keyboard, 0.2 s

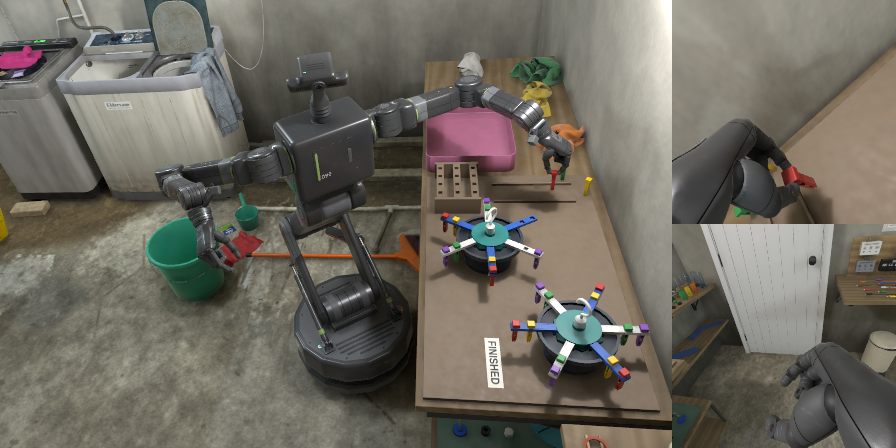R -416 1082 1102, 63 76 -18, -27 -1 -96, 23, tips 14 20 124, 15 74 125, 7 43 74, -10 41 66, -21 40 60. L 581 1146 1463, 0 100 0, -96 0 27, 7, tips 15 -30 124, 16 -59 126, 6 -45 63, -10 -43 56, -22 -42 51. Base. Camera 1352, -8 66 75, 99 12 0

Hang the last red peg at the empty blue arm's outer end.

L> a26 r7 s32 e14 x7
